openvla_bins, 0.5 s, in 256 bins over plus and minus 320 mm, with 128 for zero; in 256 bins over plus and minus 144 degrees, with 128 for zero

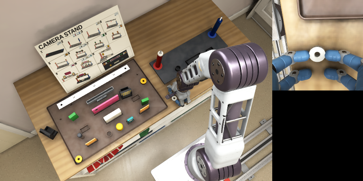R 216 34 1159, -1 34 94, -54 -79 28, 24, tips 19 -20 130, 18 20 130, -18 19 129, -18 -19 129. Camera 1097, 0 -34 -94

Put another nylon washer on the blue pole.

130 123 122 128 128 128 14 128 130 128 128 126 127 128 126 127 128 130 127
